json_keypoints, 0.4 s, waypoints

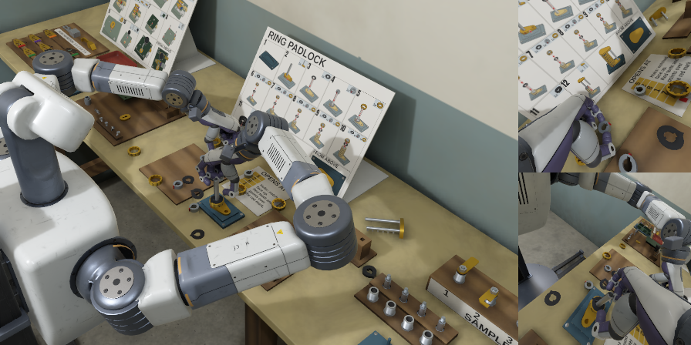R 421 0 53, -17 -5 -98, -19 98 -2, 24, tips 17 20 107, 16 74 108, 6 44 74, -10 41 65, -21 39 59. L 565 146 -1, -7 -14 -99, -91 43 0, 9, tips 18 -29 107, 18 -63 108, 6 -44 67, -10 -41 60, -21 -41 54. Base. Camera -173 -817 952, 51 57 -64, 76 -65 1
{"right": {"points": [442.4, 6.5, 170.6, 425.5, -21.7, 53.1, 417.3, 21.5, 52.1], "thumb": [16.7, 19.9, 106.7], "index": [16.5, 74.2, 107.5], "middle": [6.2, 43.8, 74.1], "ring": [-9.9, 41.0, 65.2], "little": [-21.5, 39.4, 59.3]}, "left": {"points": [573.2, 162.9, 117.4, 552.0, 152.1, -1.1, 578.6, 139.7, -1.1], "thumb": [17.9, -29.2, 106.6], "index": [17.7, -63.1, 108.1], "middle": [6.4, -43.9, 67.3], "ring": [-9.8, -40.9, 60.0], "little": [-21.3, -40.6, 54.0]}, "base": [0.0, 0.0, 0.000]}

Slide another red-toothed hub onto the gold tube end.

{"right": {"points": [481.2, -28.4, 206.7, 462.7, -52.2, 88.2, 457.0, -5.5, 89.0], "thumb": [16.8, 17.9, 106.7], "index": [16.5, 76.2, 107.5], "middle": [6.2, 43.4, 73.7], "ring": [-9.9, 40.1, 65.3], "little": [-21.3, 39.5, 59.5]}, "left": {"points": [557.8, 141.5, 151.4, 536.9, 132.6, 32.9, 559.0, 118.4, 33.0], "thumb": [17.7, -30.1, 105.9], "index": [18.1, -59.9, 106.7], "middle": [6.4, -43.9, 67.4], "ring": [-10.0, -40.3, 60.6], "little": [-20.7, -40.6, 53.6]}, "base": [0.0, -0.2, 0.000]}
